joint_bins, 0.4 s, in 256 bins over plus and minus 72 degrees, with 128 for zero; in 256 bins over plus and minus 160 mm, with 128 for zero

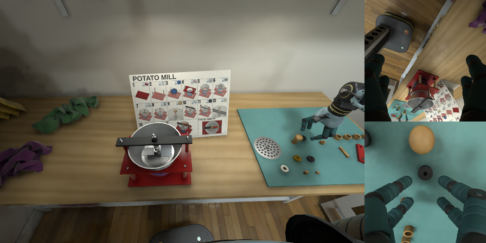R joints 87 77 -105 52 -78 74 146, 409 -653 897, 1 0 -100, 99 13 1, 36, tips 19 -26 131, 19 26 131, -19 27 131, -19 -27 131. L joints 93 116 -59 113 -63 115 28, 248 472 1162, 8 -22 -97, 93 36 0, 112, tips 19 66 131, 19 -66 131, -19 -66 131, -19 66 131. Torso joints 717. Base. Camera 128 -13 1414, 64 -11 -76, -16 -99 0

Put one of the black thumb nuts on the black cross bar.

128 128 128 129 128 128 129 81 128 128 128 128 128 128 128 128 128 128 128 128 128 128 128 128 128 128 128 255 128 128 128 128 128 128 128 128 128 128 128 128 128 128 128 128
